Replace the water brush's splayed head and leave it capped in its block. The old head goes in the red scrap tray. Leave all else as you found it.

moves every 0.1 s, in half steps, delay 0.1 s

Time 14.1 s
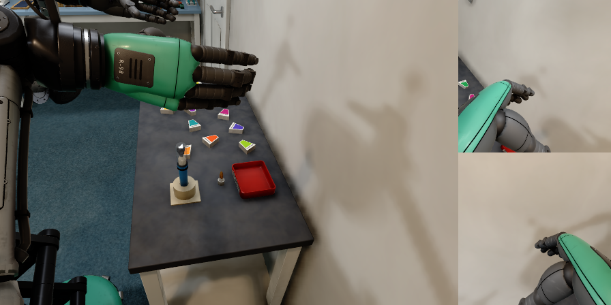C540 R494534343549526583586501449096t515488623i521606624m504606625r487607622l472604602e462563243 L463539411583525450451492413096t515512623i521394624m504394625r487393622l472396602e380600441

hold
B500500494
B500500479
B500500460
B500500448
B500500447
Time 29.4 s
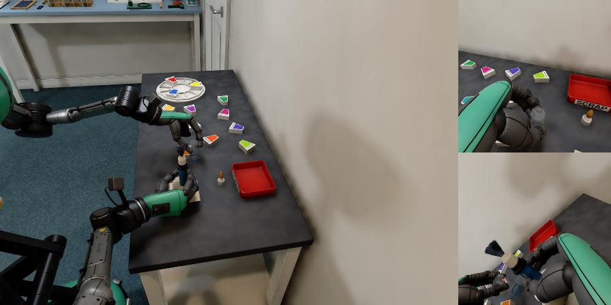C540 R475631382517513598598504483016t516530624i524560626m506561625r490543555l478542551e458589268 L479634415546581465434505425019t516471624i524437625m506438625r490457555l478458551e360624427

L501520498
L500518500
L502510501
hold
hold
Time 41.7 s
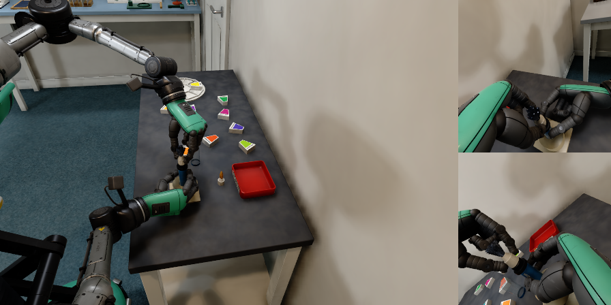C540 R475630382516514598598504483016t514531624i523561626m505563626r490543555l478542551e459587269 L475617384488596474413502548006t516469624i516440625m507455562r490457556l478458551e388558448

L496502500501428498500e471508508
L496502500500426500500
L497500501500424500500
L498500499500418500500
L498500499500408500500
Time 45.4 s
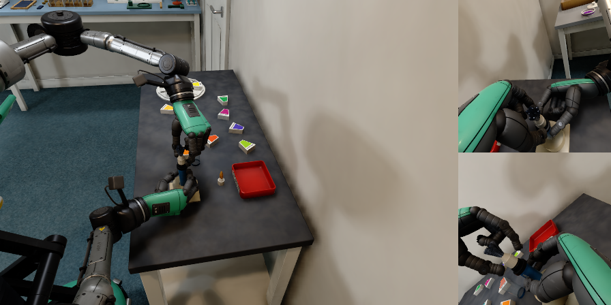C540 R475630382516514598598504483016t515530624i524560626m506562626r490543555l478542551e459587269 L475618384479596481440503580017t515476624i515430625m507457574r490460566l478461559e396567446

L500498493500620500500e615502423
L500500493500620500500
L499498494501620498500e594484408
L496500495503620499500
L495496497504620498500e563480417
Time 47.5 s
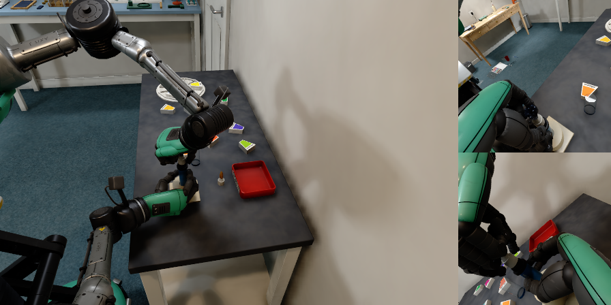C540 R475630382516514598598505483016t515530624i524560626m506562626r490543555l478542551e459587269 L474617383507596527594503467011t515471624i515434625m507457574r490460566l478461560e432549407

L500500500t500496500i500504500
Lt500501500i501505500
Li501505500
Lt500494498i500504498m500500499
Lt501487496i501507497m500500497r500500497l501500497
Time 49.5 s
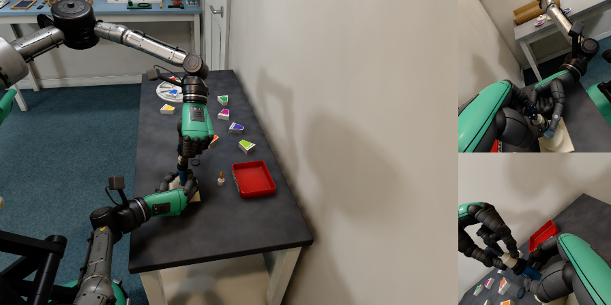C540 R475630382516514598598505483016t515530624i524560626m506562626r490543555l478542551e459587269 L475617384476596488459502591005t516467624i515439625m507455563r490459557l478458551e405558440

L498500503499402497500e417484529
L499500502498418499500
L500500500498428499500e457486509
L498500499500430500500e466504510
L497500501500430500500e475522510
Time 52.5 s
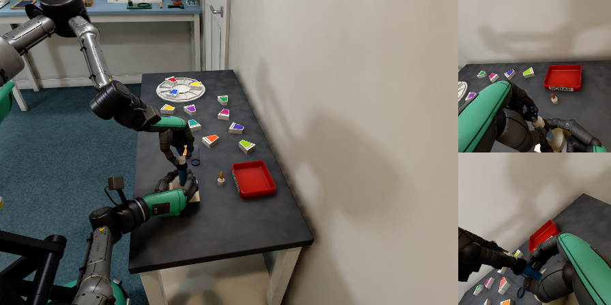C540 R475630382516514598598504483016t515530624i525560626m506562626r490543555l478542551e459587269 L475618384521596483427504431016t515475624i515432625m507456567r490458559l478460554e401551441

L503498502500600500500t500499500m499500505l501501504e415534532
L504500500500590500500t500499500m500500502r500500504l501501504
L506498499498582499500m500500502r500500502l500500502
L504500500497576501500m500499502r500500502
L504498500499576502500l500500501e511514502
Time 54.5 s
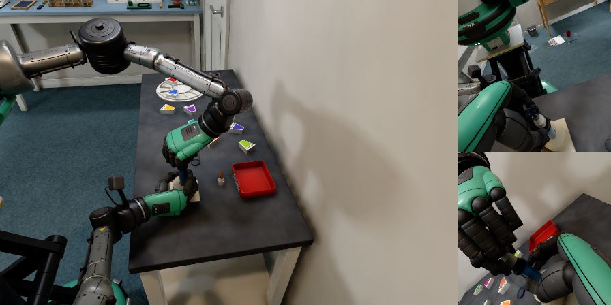C540 R475630382516514598598505483016t515530624i525560626m506562626r490543555l478542551e459588269 L474617383491596525597503525017t515476624i515430625m506456574r490459566l479461560e432561412

L497498505503590499500e497446477
L498498503503562499500
L498500503502530501500
hold
L502500501
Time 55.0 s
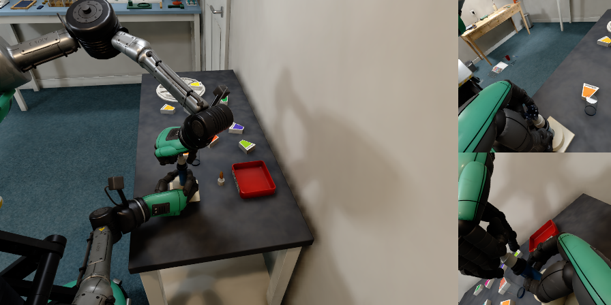C540 R475630382516514598598504483016t515530624i525560626m506562626r490543555l478542551e459587269 L474617383507596528594503467017t515476624i515430625m506456574r490459566l479461560e432550407

hold
Lt500497500i500503500
L498502499500502500500t500496500i500504500
hold
L500502500498502499500t500497500i500504500
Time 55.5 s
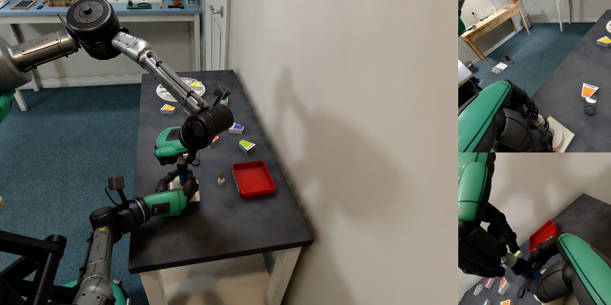C540 R475630382516514598598505483016t515530624i525560626m506562626r490543555l478542551e459587269 L474618383507596528594503467013t515473624i516433625m506456574r490459566l479461560e432550407

Lt500497500i500504500
Lt500497500i500504500
Lt500497500i500504500
Lt500497500i500504500
Lt500499500i500501500
Lt500494498i501507498m500500499r500500499l500500499
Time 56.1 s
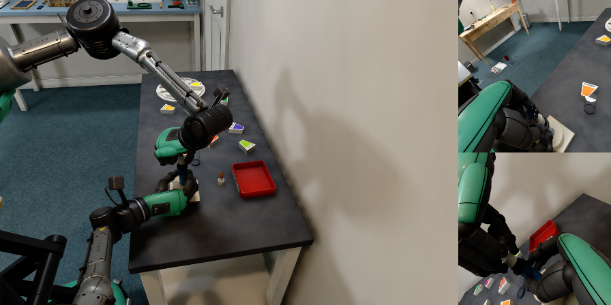C540 R475630382516514598598505483016t515530624i525560626m506562626r490543555l478542551e459587269 L474618383507596527594502466007t515469624i516438626m506456574r490459566l479461560e432550408

L500500500500492500500t501488496i502512495m500500497r500500497l501500497
L500500500500470500500t501485495i502515494e505506496
L503498499500440500500i502513495m500500497r500500497l501499497
L506498499500410500500i502513496m500500497r500500497e505522503
L507498500500390500500t502486496m500500497r500500497l500500498
L505498503500382500500m500500497r500500497l500500498e487520537
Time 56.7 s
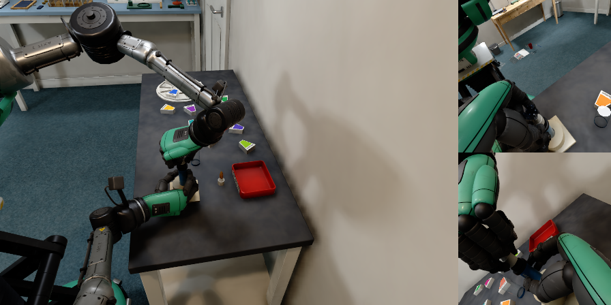C540 R475630382516514598598505483016t515530624i525560626m506562626r490543555l478542551e459588269 L474618383496596528600502505005t515468624i516440625m506456570r490459562l479460556e433553408

L502500504498382499500
L504498505498382499500m500500497r500499497l500499498
L504500505498382499500e438520593
L501500506498380499500i502514495m500500497l500499498
L500498507499380497500m500500497r499499498
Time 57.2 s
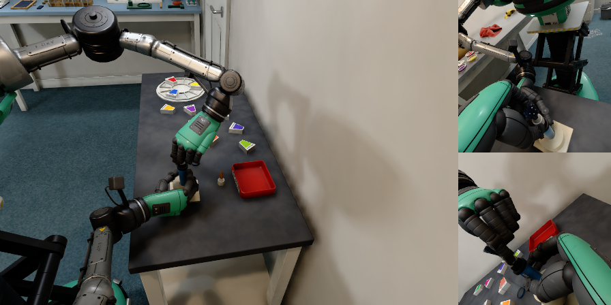C540 R475630382516514598598505483016t515530624i525560626m506562626r490543555l478542551e459588269 L475618383474596511546502589005t515467624i516440625m506456566r490459558l479459553e425558423

L500498507499380497500
L500500504499382497500e385494577
L498500503499384497500
Re500498500 L496500502499390497500e398484543
L496498502498408499500
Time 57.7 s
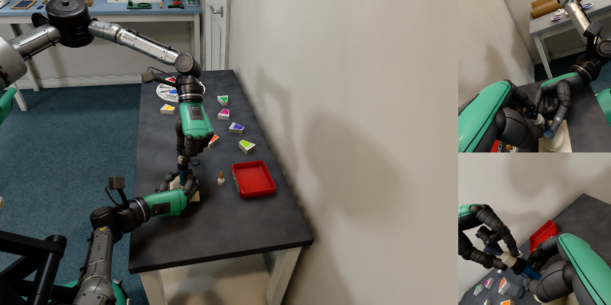C540 R475630382516514598598505483016t516530624i525560626m506562626r490543555l478542551e459588269 L475618384478596484445502583005t516468624i516440625m507456563r490458556l478459551e398557444

L497498501498424499500
L497500501500430500500
L496500500500432500500e467498508
L496500500500432500500e480512506
L497500501500432500500e491524506
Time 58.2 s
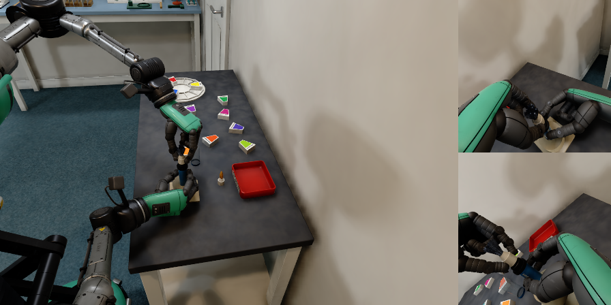C540 R475630382516514598598505483016t516530624i525560626m506562626r490543555l478542551e459587269 L475618384495596473404503527005t515468624i516440625m507456563r490458556l478459551e383554448

L499500502500428500500
L499500502501416498500
L498498499503406499500
L498498499502396501500
L499498497500388500500e615456442
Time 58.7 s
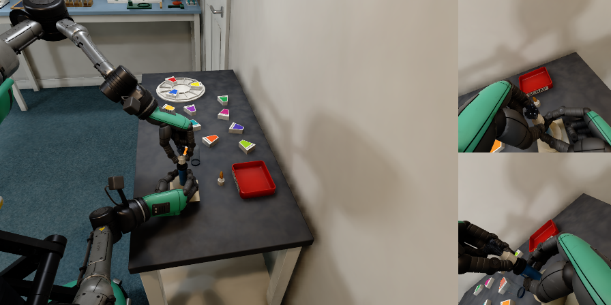C540 R475630382516514598598504483016t516530624i525560626m506562626r490543555l478542551e459587269 L474618384514596476408503460005t515468624i516440625m507456563r490458556l478459551e387556448

L498498496501382498500
L498498496503380499500e627472407
L499498494503396502500
L499498494502418504500
L498498496501450503500
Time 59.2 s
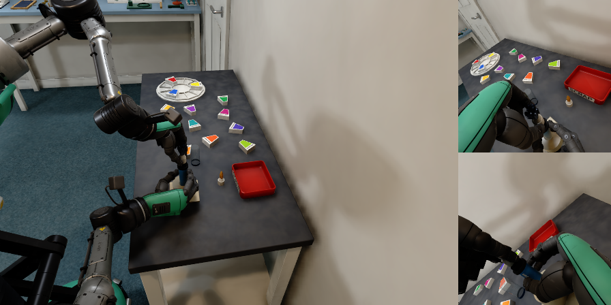C540 R475630382516514598598505483016t516530624i525560626m506561626r490543555l478542551e459587269 L475618384529596498482503402005t515468624i516440625m507456563r490458556l478459551e415548430

L498498499502478501500
hold
hold
L498498499499502502500t501490497i501509497r500499500
L500498500499506502500t500498499i500502499r500499500
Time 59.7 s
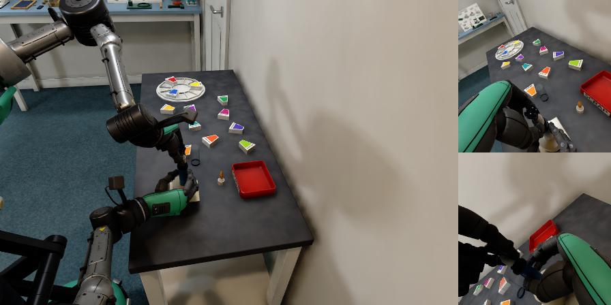C540 R475630382516514598598505483016t516530624i525560626m506562626r490543555l478542551e459587269 L474618384528596505505504400005t515468624i516440625m507456563r490458556l478459551e421549425

L499498502500524500500t500501500i500499500r500501500e481488516
L500498504500548500500t500501500i500499500r500501500
L501498506500578500500t500502500i500498500
L501500506500602500500t500502500i500498500e403514581
L501500506500616500500t500505500i500494500m500500502r500500502l500501502
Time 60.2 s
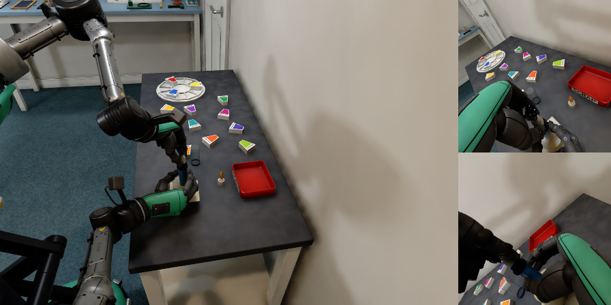C540 R475630382516514598598505483016t515530624i525560626m506562626r490543555l478542551e459587269 L475617384527596495472503404009t515471624i516438625m507456563r490458556l478459551e413548432

L502500504500618500500t500506500i500494500m500503504l500501504e370538578
L503502502500610500500t500504500m500501507r500501505l500501503
L504500500500600500500t500501500m500500506l501501505
L506498501500592500500m500499506
L503500502497582501500m500499504r500500502l501500503e467512508
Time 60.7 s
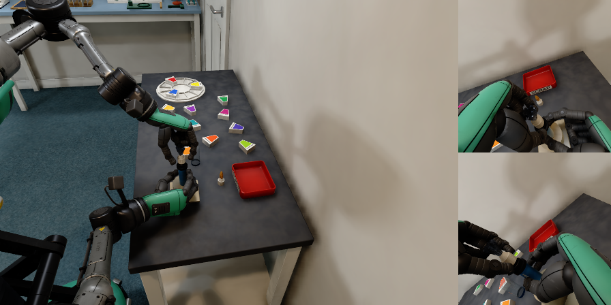C540 R475630382516514598598504483016t515530624i525560626m506562626r490543555l478542551e459587269 L475618384511596476405503469017t515476624i516431625m507457570r490460561l478461556e386557448

L504498500497576501500m500500502r500500502l500500502
L506498501498576499500m500500501r500500502e508514502
Re500502500 L507500500498578499500r500500502e522530499
L506500499498578499500r500500502e536538494
L504498498500584500500e551540489
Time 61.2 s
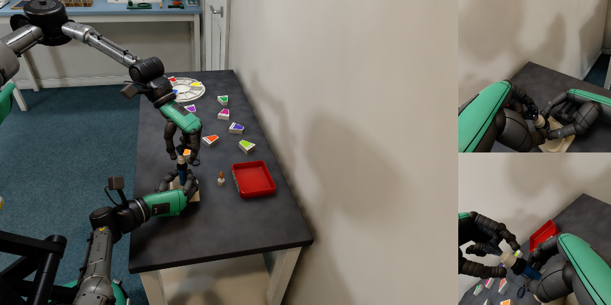C540 R475630382516514598598504483016t515530624i525560626m506562626r490543555l478542551e459588269 L475618384492596474407502538017t515476624i516431625m507457573r490460564l478461559e384561449

L502500497500600500500
L501500494499612502500
L502498492497618501500
L501498491500620500500
L500500493500620500500e611500415
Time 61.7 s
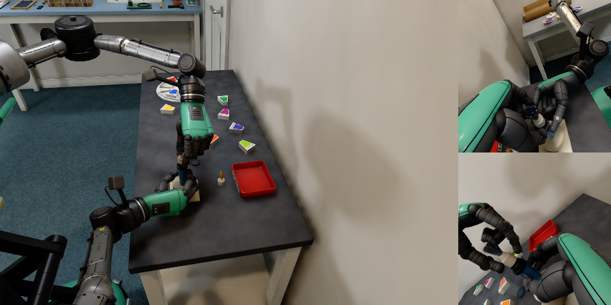C540 R475630382516514598598505483016t515530624i525560626m506562626r490543555l478542551e459588269 L475617384475596490471503596017t515476624i516431625m507457574r490460566l478461560e405568441

L498500492502620501500e599486408
L497498493502620501500
L496498495503620499500e567484414
L497498498503620499500e551460421
L496498500504620498500e537432429
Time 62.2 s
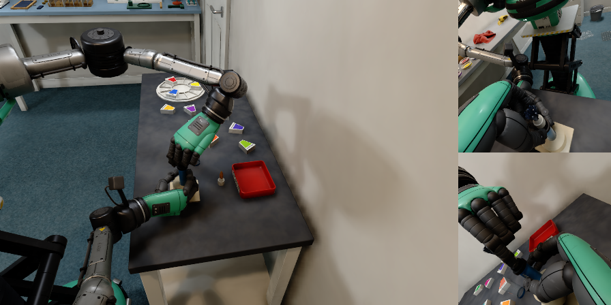C540 R475630382516514598598505483016t515530624i525560626m506562626r490543555l478542551e459588269 L475618383478596516569504572017t515476624i516431625m507457574r490460566l478461560e428567420

L494498501506620499500e518426443
L493496503503612499500e507428458
L495498504502592501500e497446477
Rt502526491i496482492 L498498503502564501500
L501500503503534499500
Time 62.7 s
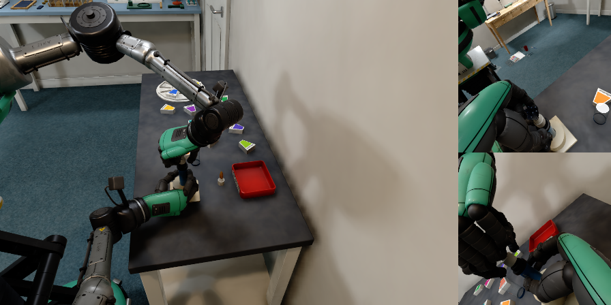C540 R475630382516514598598504483016t515530624i525560626m506562626r490543555l478542551e459588269 L474617383502596527598503482017t515476624i516431625m507457574r490460566l478461560e433551407

hold
hold
hold
L497500501500500500500t500497500i499502500
L496500500500502500500t500496500i499503500
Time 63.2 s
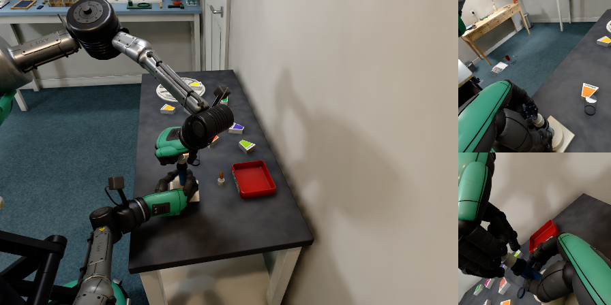C540 R475630382516514598598504483016t515529625i524560625m506561626r490543555l478542551e459588269 L474617383507596528595503468017t515476624i516431625m507457574r490460566l478461560e432550407

L497500501t500496500i500504500
Lt500496500i500504500
Lt500496500i500504500
Lt500496500i500504500
Lt500499500i500504500
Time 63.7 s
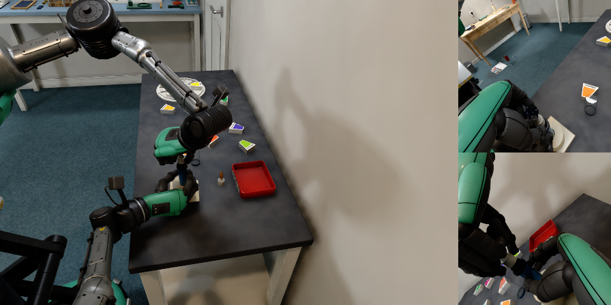C540 R475630382516514598598504483016t515529625i524560625m506561626r490543555l478542551e459588269 L474617383507596528594503467009t515470624i515436625m507457574r490460566l478461560e432550408

Lt500502500i500504500
Lt500499500i500501500
L500500500500496500500t501492498i501505498m500500499r500500499l501500499
L500500500500476500500t501486496i502511496m500500497r500500497l501500497e502502497
L503500499500450500500t501484495i502515495
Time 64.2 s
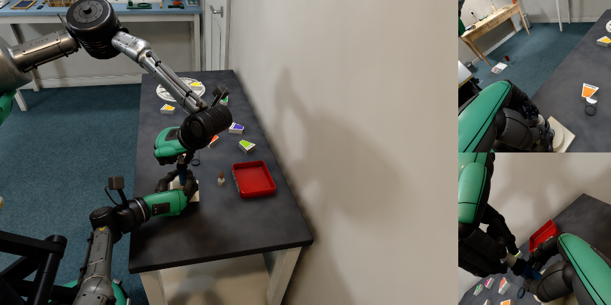C540 R475630382516514598598504483016t515529625i524559625m506561626r490543555l478542551e459588269 L474617383507596528595503468006t515469624i516439625m507457573r490460566l479461559e432550408

L504498500500420500500i502514495m500500497r500500497l501500497e504516500
L506498501500396500500m500500497r500500497
L506498501499384497500t503485496m500500497l500500498
L505498503499382497500m500500497r500500497l500500498e476516554
L504498505499380497500
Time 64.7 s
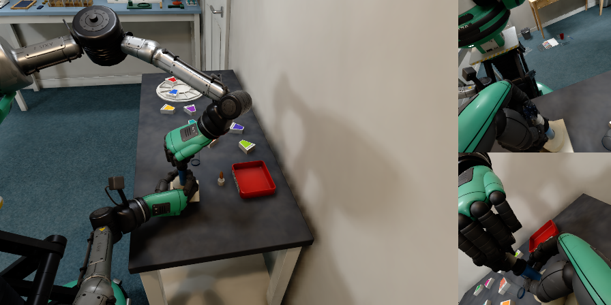C540 R475630382516514598598505483016t515529625i524559625m506561626r490543555l478542551e459587269 L474618383487596526592502539004t514468624i516441625m507457569r490460561l479461555e432555410

L504500505498380499500m500500497r500499497l500499498e444514588
L503500507498380499500e424524601
L501498506499380497500m500500497l500499498
L500498507499380497500m500499498r500499499e394500592
L499498506499380497500
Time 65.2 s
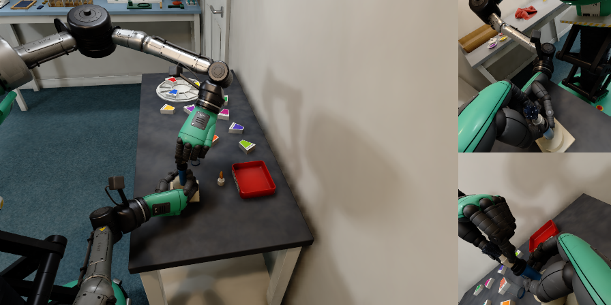C540 R475630382516514598598505483016t515529625i524559625m506561626r490543555l478542551e459587269 L475618384472596502511501599004t514468624i516440625m507456564r490459557l479460552e417558432

L497500505499382497500e384490567
Rt502527489i497483493m499492496 L495500504499386497500t503486495r499499499l500499499
L496500502500402496500e410486532
L497500501500418496500
L497500501499428497500
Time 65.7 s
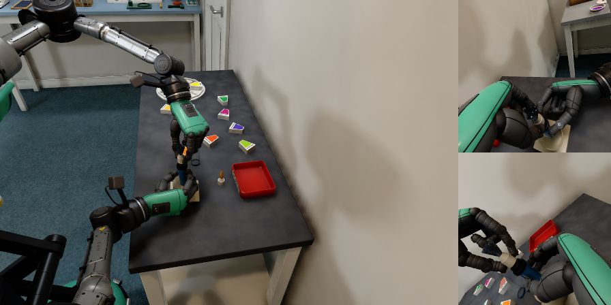C540 R475630382516514598598504483016t515530624i523560625m505561625r490543555l478542551e459587269 L475617384484596478422502563005t515468624i516440625m507456563r490458556l478459551e390556447

L496498500498430499500e464502509
L496500500500430500500e475518510
L497500501500430500500e490530508
L497500501500426500500e504530505
Re501504498 L497500501500414500500e528518496
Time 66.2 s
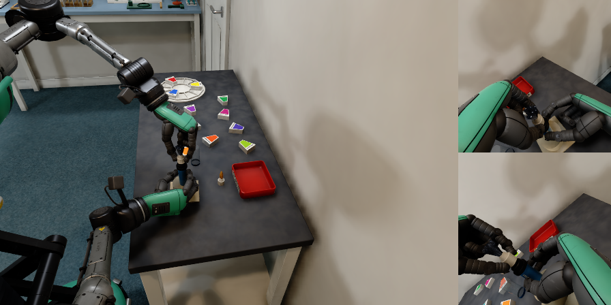C540 R475630382516514598598504483016t515530624i523560625m505561625r490543555l478542551e459587269 L474617384501596473400503505005t514468624i516440625m507456563r490458556l478458551e382558449

L497498501501402498500
L498498499501390498500
L498498496503384499500
L498498496503380499500e636464424
L497500493502380501500
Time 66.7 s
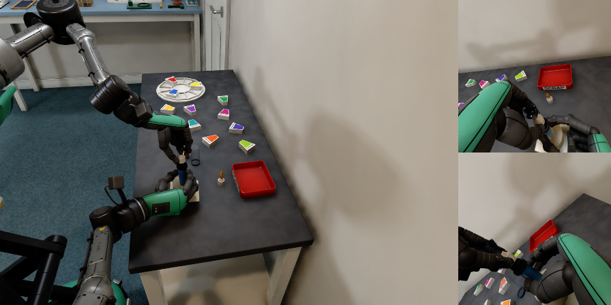C540 R475630382516514598598504483016t515530624i523560625m505561625r490543555l478542551e459588269 L474617384522596483432503427005t515468624i516441625m507456563r490458556l478458551e398556444

L497498493502398501500
L497498493502422501500e568496439
L499494497502454501500e536478456
L500490500
L500484500e500476493
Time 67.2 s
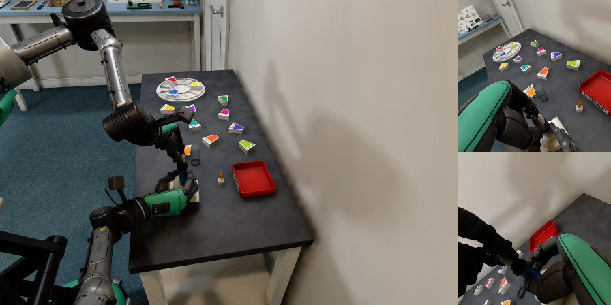C540 R475630382516514598598505483016t515530624i523560625m505561625r490543555l478542551e459588269 L474617384528596505503504400005t515468624i516441625m507456563r490458556l478458551e420553427

L497488501e496480495
L500488500e497480493
Le499494497
L501498498
hold
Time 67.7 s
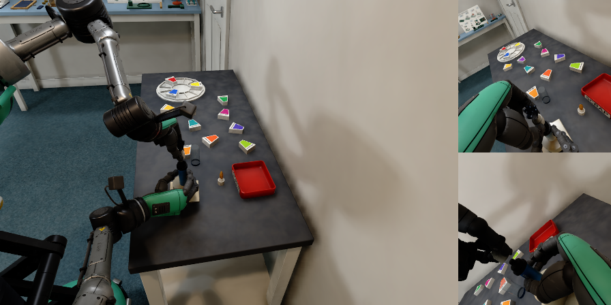C540 R475630382516514598598504483016t515530624i523560625m505561625r490543555l478542551e459588269 L474614384528596505504504400005t515468624i516441625m507456563r490458556l478458551e420548426

hold
L512498503500506500500
L528498508500514500500
L556508516500528500500
L580522523499540502500e494508510
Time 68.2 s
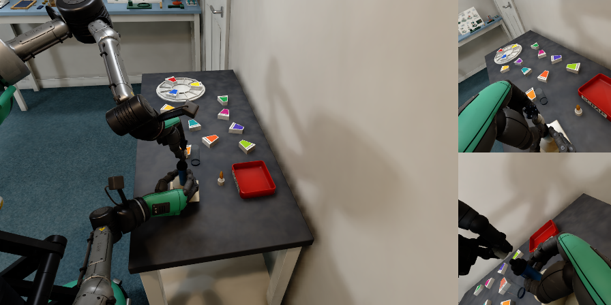C540 R475630382516514598598504483016t515530624i523560625m505561625r490543555l478542551e459588269 L476614385528596504500504400005t515468624i516441625m507456563r490458556l478458551e419548426

L600538528499550502500e495514516
Rt501526491m500492497 L610546530498556499500e494522513
L612554531498558499500e500532512
L612556531498556499500e506538506
L602560529498550499500e514538497
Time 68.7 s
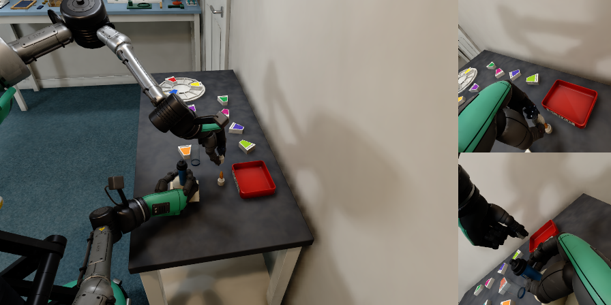C540 R475630382516514598598504483016t514530624i523560625m505561625r490543555l478542551e459588269 L501623391525596491458503409005t515468624i516441625m507456563r490458556l478458551e419553428

L592558526499542497500
L567554517501528498500
L540542511499514497500
L517524503
L504510500
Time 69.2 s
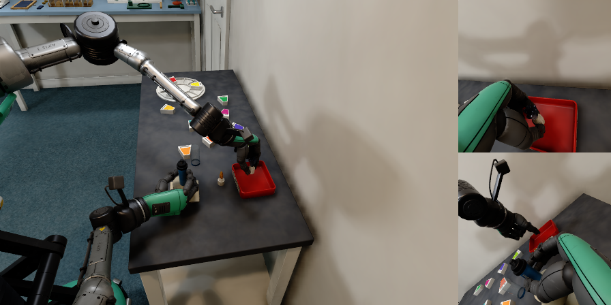C540 R475630382516514598598505483016t514529624i523560625m505561625r490543555l478542551e459588269 L521637396521596483432502427005t515468624i516441625m507456563r490458556l478458551e423562426

hold
L500500500
hold
L499510502
L497520501
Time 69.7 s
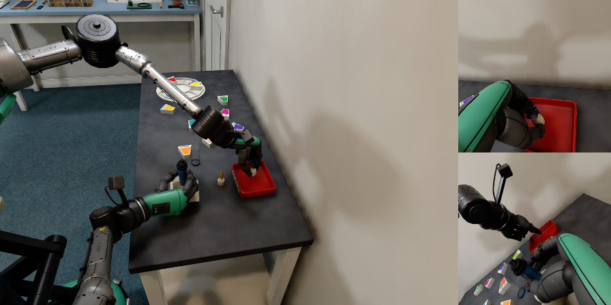C540 R475630382516514598598505483016t514529624i523560625m505561625r490543555l478542551e459588269 L522638396522596483432502427005t515468624i516441625m507456563r490458556l478458551e424563425

L497526501
L497528501
L497528501e506508494
L497528498
L498516499
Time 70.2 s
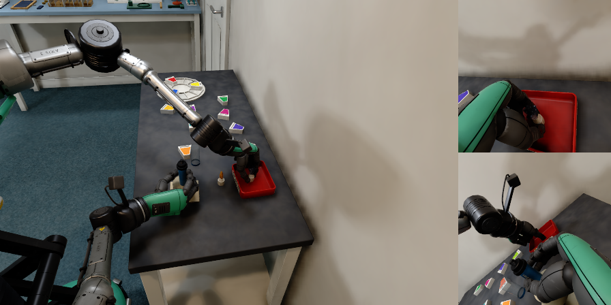C540 R475630382516514598598505483016t514529624i523560625m505561625r490543555l478542551e459588269 L521645396522596483432502427005t515468624i516441625m507456563r490458556l478458551e424566425

L498508499502500501500
hold
hold
L499506502500498500500t502488497i502511496r500499500
Lt501495499i501505499
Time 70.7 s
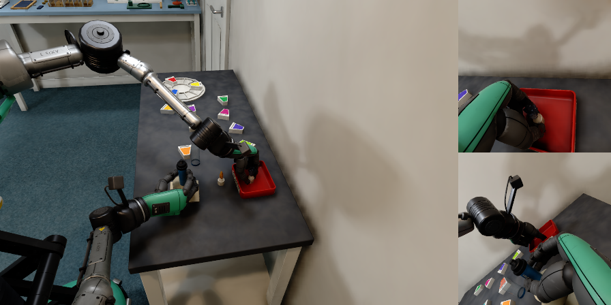C540 R475630382516514598598504483016t514530624i523560625m505561626r490543555l478542551e459588269 L521646396522596483432503427005t516467623i516440625m507456563r490458556l478458551e425566424

L500506500500498500500t500501500i500499500r500501500
L500504500r500501500
L500488500t500502500i500499500
L500468500500502500500t500503500i500499499
L501444498t500505500i500496500m500500501l500500501
